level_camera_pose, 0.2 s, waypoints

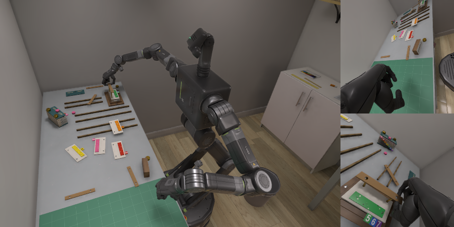R -423 905 1508, 0 100 -1, -92 -1 -40, 6, tips 17 32 106, 18 61 108, 7 45 63, -10 43 56, -22 42 51. L 40 845 533, 1 100 0, 89 -1 -45, 13, tips 17 -27 106, 17 -67 108, 6 -43 74, -10 -40 66, -21 -39 60. Base. Camera 1811, 4 61 80, 100 -6 0
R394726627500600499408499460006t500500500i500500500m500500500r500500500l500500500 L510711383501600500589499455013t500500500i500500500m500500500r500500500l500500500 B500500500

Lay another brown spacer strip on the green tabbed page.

R394727627500600499408499460000t500503499i501495498 L510711383501600500589500455013t500501501l500500499
